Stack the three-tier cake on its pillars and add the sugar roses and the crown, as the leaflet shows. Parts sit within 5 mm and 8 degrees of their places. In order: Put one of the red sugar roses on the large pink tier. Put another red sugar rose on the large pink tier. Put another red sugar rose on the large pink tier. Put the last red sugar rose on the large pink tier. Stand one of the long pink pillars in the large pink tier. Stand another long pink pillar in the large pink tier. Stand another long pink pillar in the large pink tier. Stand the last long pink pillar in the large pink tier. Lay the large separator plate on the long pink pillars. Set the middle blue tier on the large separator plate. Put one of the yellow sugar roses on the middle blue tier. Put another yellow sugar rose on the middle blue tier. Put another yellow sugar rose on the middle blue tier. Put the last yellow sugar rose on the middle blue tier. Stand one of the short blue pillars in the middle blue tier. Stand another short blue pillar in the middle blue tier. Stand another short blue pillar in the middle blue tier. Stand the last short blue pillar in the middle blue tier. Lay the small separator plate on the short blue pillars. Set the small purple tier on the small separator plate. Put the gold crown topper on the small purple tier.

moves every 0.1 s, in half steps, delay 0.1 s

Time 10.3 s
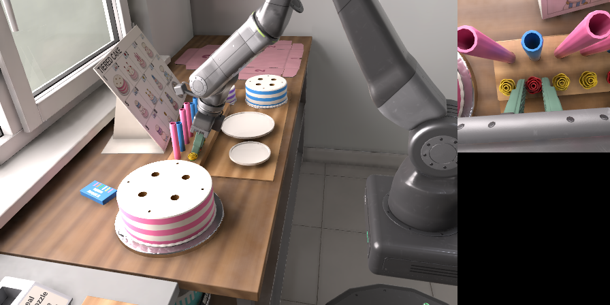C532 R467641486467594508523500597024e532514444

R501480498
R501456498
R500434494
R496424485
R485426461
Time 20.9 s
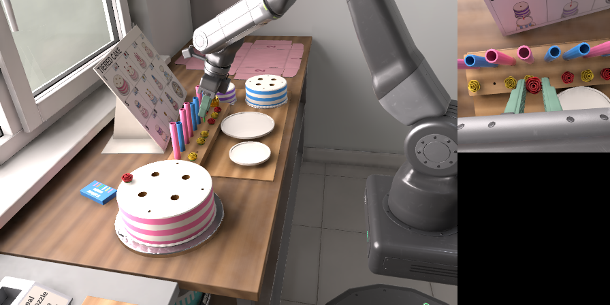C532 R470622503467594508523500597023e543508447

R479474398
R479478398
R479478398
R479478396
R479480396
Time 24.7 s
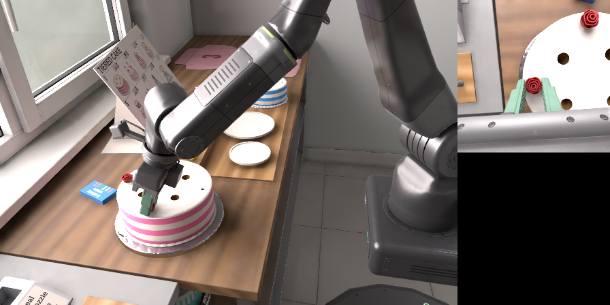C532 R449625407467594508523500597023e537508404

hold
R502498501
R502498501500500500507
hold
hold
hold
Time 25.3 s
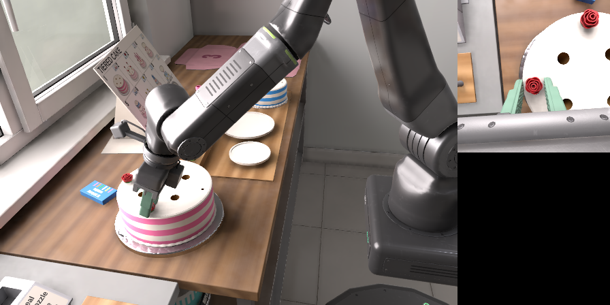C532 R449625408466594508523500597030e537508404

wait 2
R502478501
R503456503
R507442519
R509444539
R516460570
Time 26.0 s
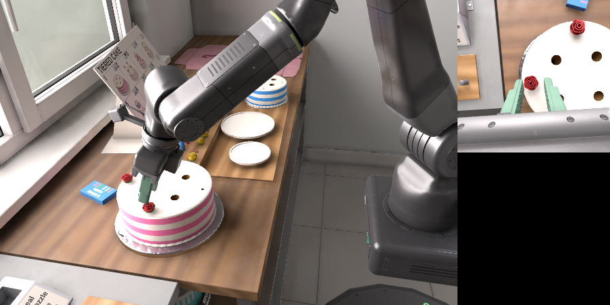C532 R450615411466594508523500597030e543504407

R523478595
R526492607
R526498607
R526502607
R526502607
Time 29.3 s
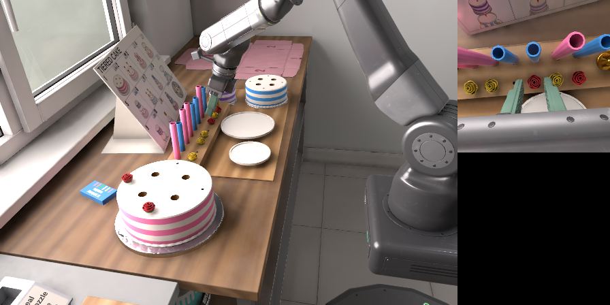C532 R475632525466594508523500597030e539518463

R499526498
R499534498
R501532498
R503526497
R501514498
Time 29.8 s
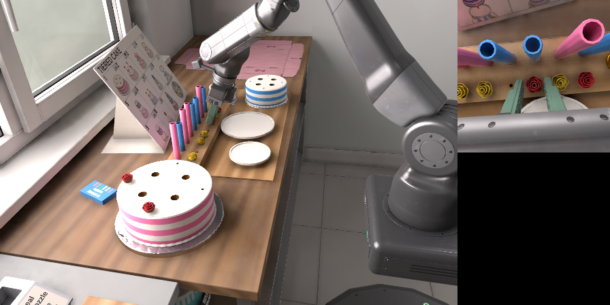C532 R475640525466594508523500597030e536521466

R501504498
hold
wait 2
R500498500500500500491
hold
R501498498
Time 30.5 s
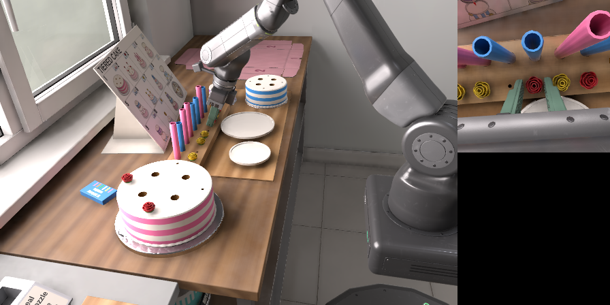C532 R475641525466594508523500597030e536522466

hold
hold
R501498498500500500497
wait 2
R501478498
R501454498
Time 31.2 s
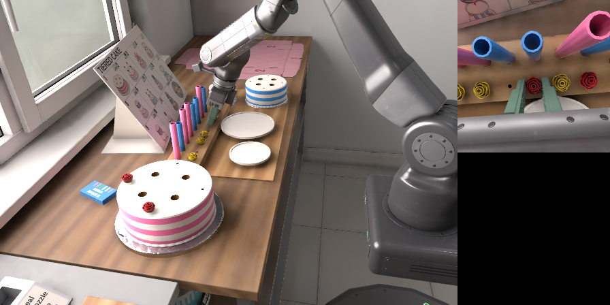C532 R475640525467594508523500597023e536521466

R500432492
R496426480
R491430453
R484440423
R479452404
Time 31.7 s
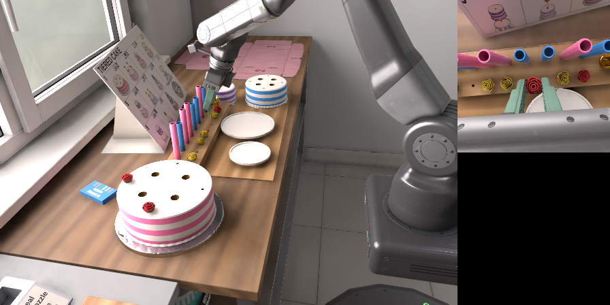C532 R473622516466594508523500597023e543511455

R479462398
R479468396
R477470396500500500500
R479474396
R478476394
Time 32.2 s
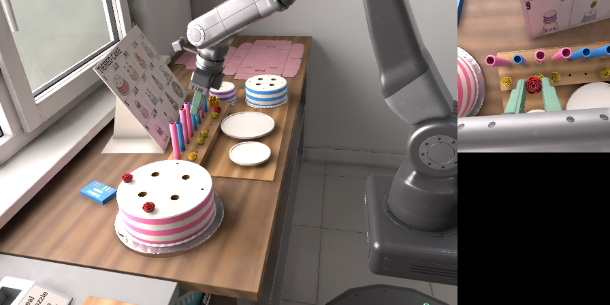C532 R467614488467594508523500597023e547504439

R478478394
R478480394
R478484394
R477488398
R483506409
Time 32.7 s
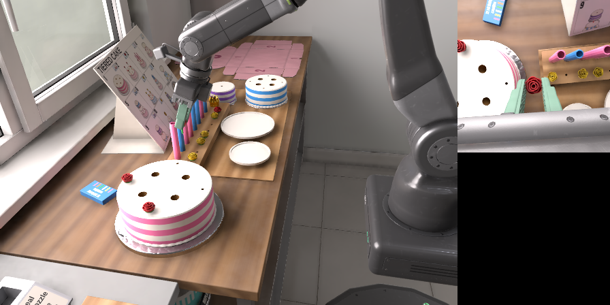C532 R461609462467594508523500597023e550501428

R486524427
R492538459
R498542484
R501526498
hold
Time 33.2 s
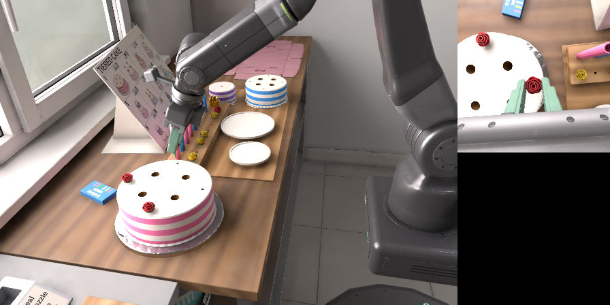C532 R458617450467594508523500597023e546502422

R504500501
hold
hold
R502504499
R504510501
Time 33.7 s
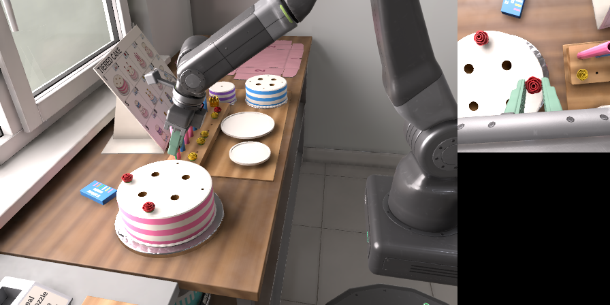C532 R458618450467594508523500597023e545503423

R504516501
R504520501
R502526499
R502530499
R502520499
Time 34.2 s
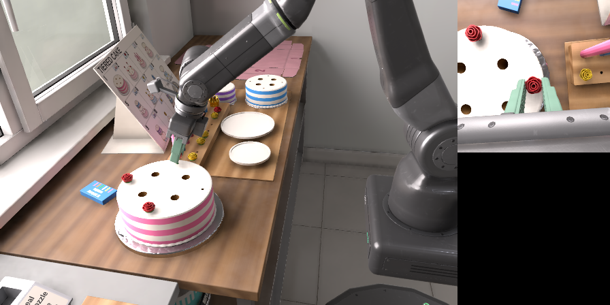C532 R459624450467594508523500597023e542504423

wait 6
R502500501
hold
hold
hold
R502498499500500500507
hold
hold
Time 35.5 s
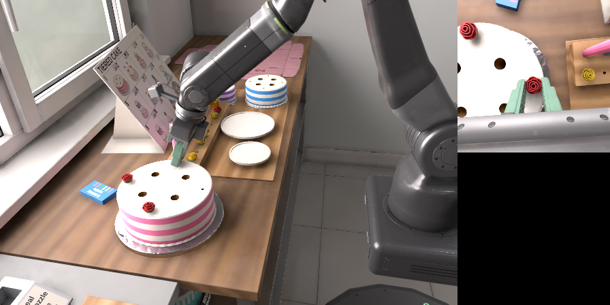C532 R459626450467594508523500597023e540505423

hold
hold
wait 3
R502478501
R503456503
R507442517
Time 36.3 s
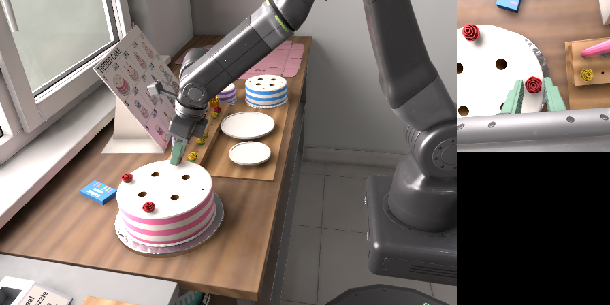C532 R459623450467594508523500597030e541505423

R508442537
R515458568
R522480593
R524494607
R525502609
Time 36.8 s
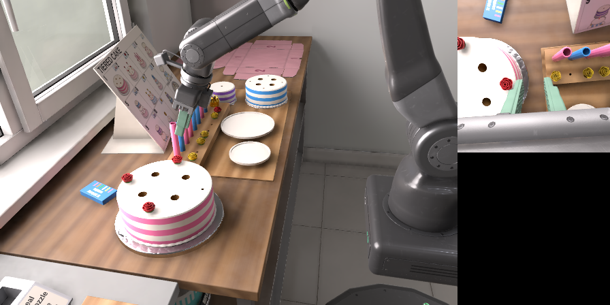C532 R463613470467594508523500597030e548502431

R526506607
R526508605
R526508605
R526508607
R526510607
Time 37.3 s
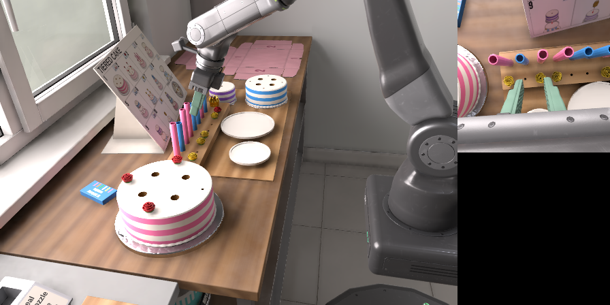C532 R469615496467594507523500597030e546505441

R526512605
R525514603
R523516604
R523520604
R525524601
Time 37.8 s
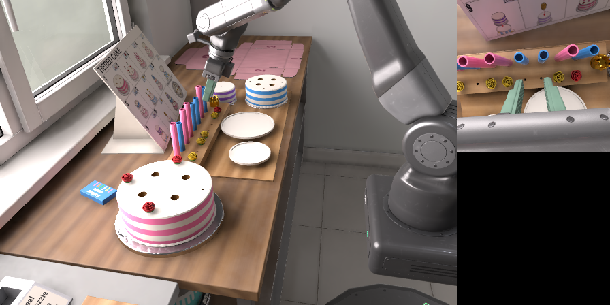C532 R475619525467594507523500597030e544512458

R522532593
R520540579
R512546551
R506544521
R503528503
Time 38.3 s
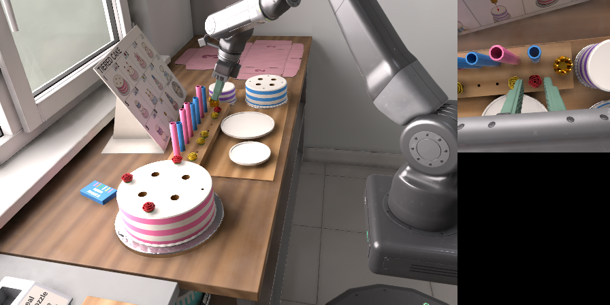C532 R480630545467594507523500597030e541523474

hold
hold
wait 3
R501498496
hold
hold
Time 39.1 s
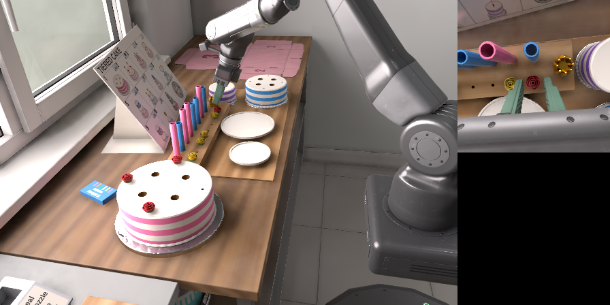C532 R480632545467594508523500597030e540525475

hold
R501510496
R501524496
R499532498
R499530498
R501522498
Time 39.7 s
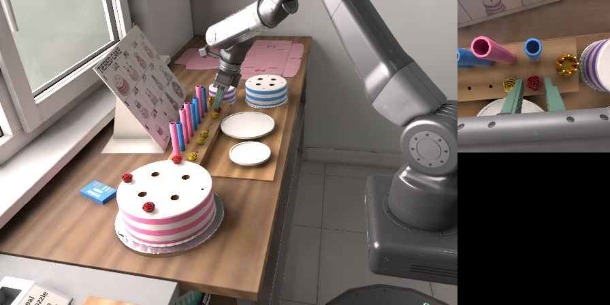C532 R480638545467594508523500597030e538527477

R501514498
hold
R502500499
hold
R501498498
R501496498500500500491
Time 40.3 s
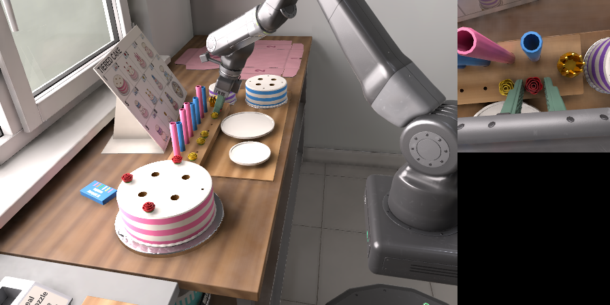C532 R480641545467594508523500597030e538528477

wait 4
R501498498500500500497
hold
hold
R499480498
R501458498
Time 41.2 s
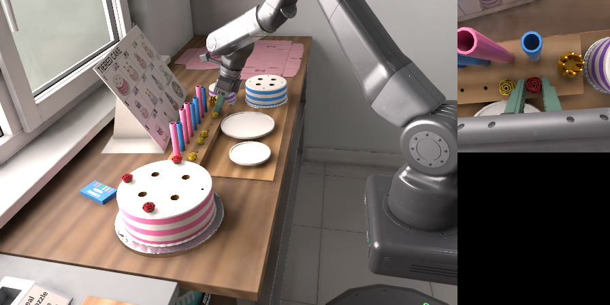C532 R480640545467594507523500597024e538528477

R502438491
R501432481
R498436451
R498446421
R497460403
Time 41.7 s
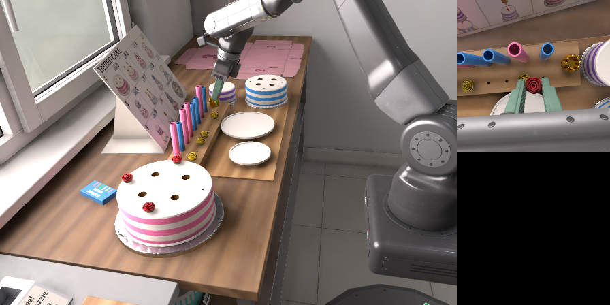C532 R479625538467594508523500597024e542520470

R496470399
R497476395
R497476395
R497478395
R497480395
